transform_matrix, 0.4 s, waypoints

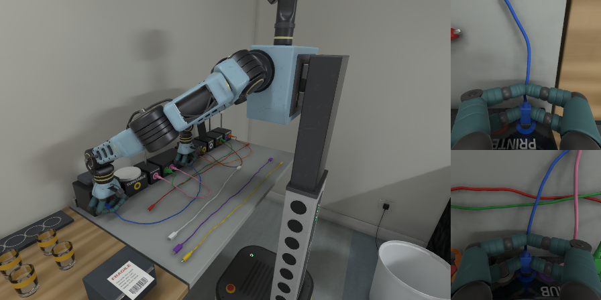R 462 32 21, -2 1 -100, 1 100 1, 0, tips 19 -5 108, 19 7 108, -19 12 107, -19 -13 107. L 461 453 20, 0 0 -100, 3 100 0, 0, tips 19 5 108, 19 -6 109, -19 -13 107, -19 12 107. Base. Camera -232 823 566, 47 -79 -40, -85 -52 2
right matrix: -1.000 0.012 -0.020 0.462 0.012 1.000 0.009 0.032 0.020 0.009 -1.000 0.021; gripper: 0.000; thumb: 0.019 -0.005 0.108; index: 0.019 0.007 0.108; middle: -0.019 0.012 0.107; ring: -0.019 -0.013 0.107
left matrix: -1.000 0.029 0.003 0.461 0.029 1.000 0.003 0.453 -0.003 0.003 -1.000 0.020; gripper: 0.000; thumb: 0.019 0.005 0.108; index: 0.019 -0.006 0.109; middle: -0.019 -0.013 0.107; ring: -0.019 0.012 0.107
base: 0.000 0.000 0.000

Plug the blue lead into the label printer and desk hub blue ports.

right matrix: -1.000 0.012 -0.021 0.474 0.012 1.000 0.008 0.032 0.021 0.008 -1.000 0.021; thumb: 0.019 0.009 0.096; index: 0.019 -0.013 0.088; middle: -0.019 -0.006 0.091; ring: -0.019 0.006 0.091
left matrix: -1.000 0.029 0.003 0.475 0.029 1.000 0.002 0.452 -0.003 0.002 -1.000 0.021; thumb: 0.019 -0.009 0.096; index: 0.019 0.014 0.088; middle: -0.019 0.006 0.091; ring: -0.019 -0.006 0.090
